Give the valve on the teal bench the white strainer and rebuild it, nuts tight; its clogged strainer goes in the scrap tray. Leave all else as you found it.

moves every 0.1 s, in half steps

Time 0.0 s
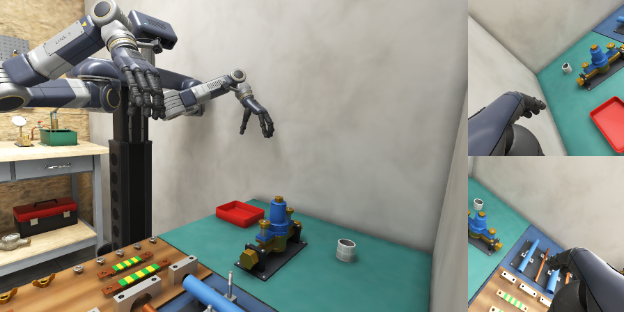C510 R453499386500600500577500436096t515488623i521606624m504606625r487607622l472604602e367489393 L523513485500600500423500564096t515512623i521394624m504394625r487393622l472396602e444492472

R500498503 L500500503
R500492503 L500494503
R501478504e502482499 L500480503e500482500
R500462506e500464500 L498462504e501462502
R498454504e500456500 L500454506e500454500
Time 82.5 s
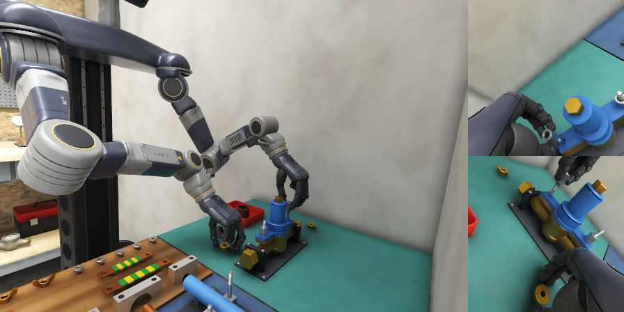C510 R501584402500600500596500471034t515522625i523571626m506572626r490541566l478539560e436517343 L545557412500600500423500564009t515466624i524441625m506443625r490457556l478458551e485540486

L497534499
L497530499
L497522499
L498512501
L497506499
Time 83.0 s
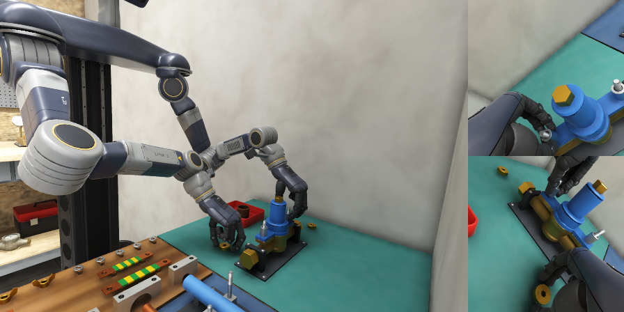C510 R502584402500600500596500471034t515522625i523571626m506572626r490541566l478539560e436518343 L545565412500600500423500564009t515466624i524441625m506443625r490457556l478458551e481543486

hold
hold
Rt500505500i500495500m500495500 L497500499500502500500t500494498i499503499m500503499
R497500499502502499500 Lt500498500i500501500m500501500
Rt500505500i500494500m500494500 L498500501t500501500i500499500m500499500
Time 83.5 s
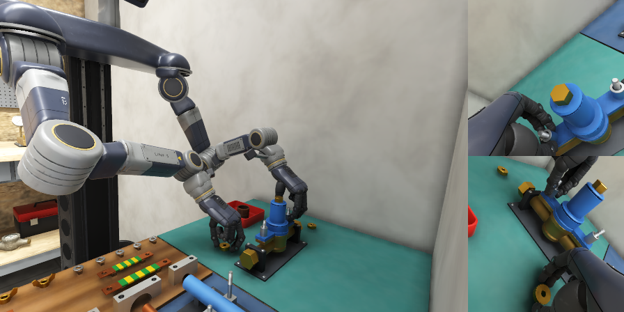C510 R501584402500600500596500471030t515524625i523569626m506570626r490541566l478539560e435518343 L545565412500600500424500565010t515467624i524441625m506443625r490457556l478458551e481543486

R497500499500500500500t500505500i500494500m500494500 L498498501t500502500i500498500m500498500
Rt500505500i500494500m500494500 L498486501t500503500i500496500m500496500e510492505
Rt500501500i500499500m500499500 L498472501t500504500i500495500m500495500e518488505
Rt501506499i500498499m500498499l500500499 L500460504500498500500t500510500i500490500m500488500r500500503l500501504
Rt501511497i499496498m500497498r500500497l501500498 L507460512500496500500t500508500i500491500r500501504l500501503
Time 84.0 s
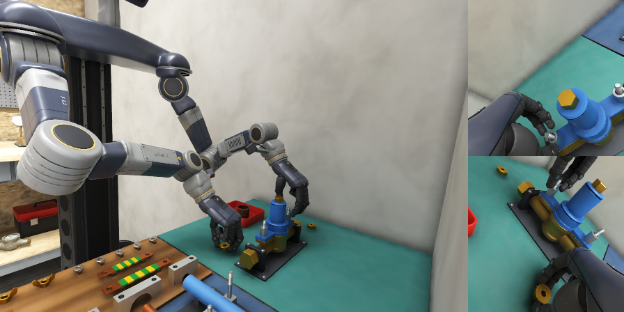C510 R501584402500600500595500470022t515527625i524564626m506565626r490541566l478539560e435518343 L545560413500600500423500564022t515472625i524435625m506436625r490457556l478459551e484541487

Rt501513496i499494498m500495497l501500497 L525482529499492498500r500502507l501502506
R498496501r500500497 L545510549500488500500m500497500l500500503
R498486501t501512497i499492498m500493498r500500497l501501497 L556532562500484500500r500500503l500500503
R500474500500498500500r500500497 L561544566500480500500r500500502l500500502
R501456497l501500498 L557548563500480500500r500500502
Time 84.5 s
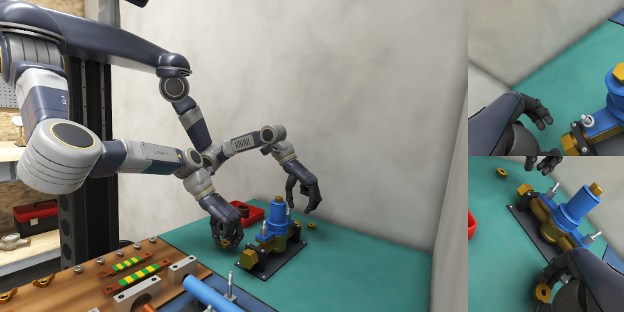C510 R501582402500600500595500470020t515529624i524564625m507564625r490541562l479539556e436517343 L556562424500600500417500556035t515478624i524429625m506429625r490459563l478460557e483541490

R502438496500496500500i499493498r500500497l500500498e509472485 L555546560502480499500r500501503e499498513
R511422491500494500500e514460481 L547542551501482497500r500500502l501500501e502496511
R524412485500492500500r500501497l500500498e515452479 L540536544501486497500r500501501
R539416475500492500500e514452481 L531530535500490500500
R554428466500492500500r500501498l500501498e512454485 L525524529500494500500l500501501
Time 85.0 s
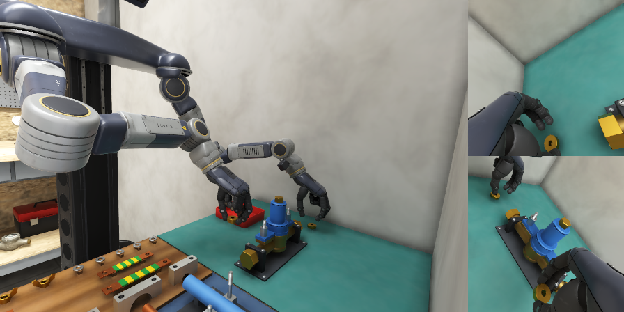C510 R507561399500600500597500476020t515528624i524563625m507563626r490541558l479539553e439506338 L571575439499600500409500541035t515478624i524428625m506429625r490460566l479460559e483540492

R562448463500492500500e511462491 L516516521499496498500
R560468464500494500500e510474496 L509510514
R551484468502496499500t502513497r499501499l500501499e507488500 L503504505502498499500
R541494474502496499500e506492501
R527498483e507494503
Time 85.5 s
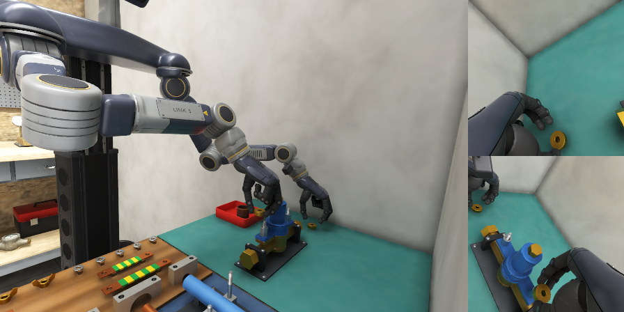C510 R523553390499600501598501482020t515528625i524563625m507563626r490542556l478541551e441500337 L574578442500600500408500539035t515478624i524428625m506429625r490460566l479461560e483540492

R516500488499498498500
R506500494 L496498500
hold
R497498499
hold
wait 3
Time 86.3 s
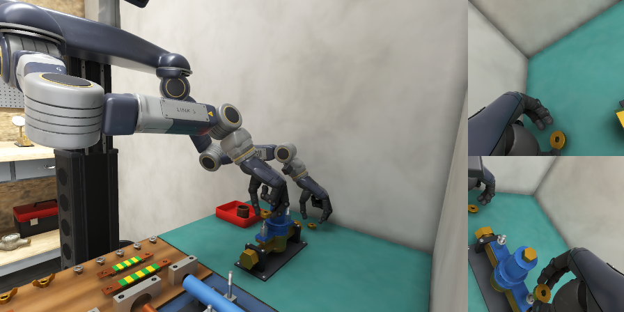C510 R525554388500600500598500483020t515528625i524563625m507563626r490542556l478541551e442499337 L574578442500600500408500539035t515478624i524428625m506429625r490460566l479461560e483540492

R497500499
hold
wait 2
R494502502497500495500 L497512499
R494506502495500492500 L496526498
R494512502 L496526498
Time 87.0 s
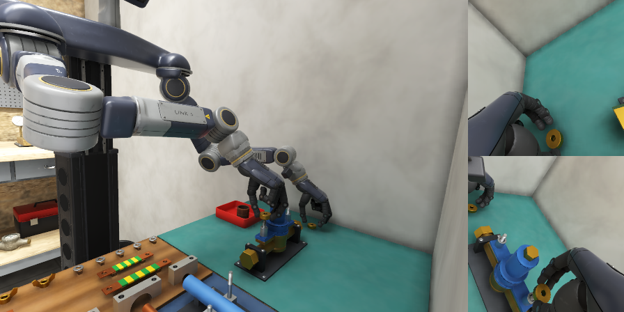C510 R525555388504600498598496483020t515528625i524563625m507563626r490542556l478541551e441500337 L573582442500600500408500539035t515478624i524428625m506429625r490460566l479461560e483541492

R496516500 L496518498
R497518499 L497508499
R497514499500508500500
R497508499500544500500e526508533
R498502501500576500500e547506560
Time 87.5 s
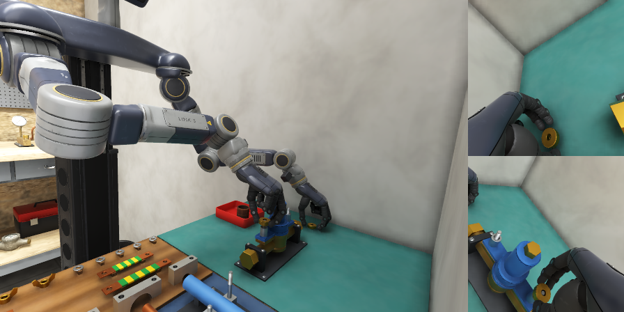C510 R525558388503600497592496461020t515528625i524563625m507563626r490542556l478541551e443503341 L573584442500600500408500539035t515478624i524428625m506429625r490460566l479461560e482541492

R498500501497558499500
R497500499497522499500
hold
hold
hold
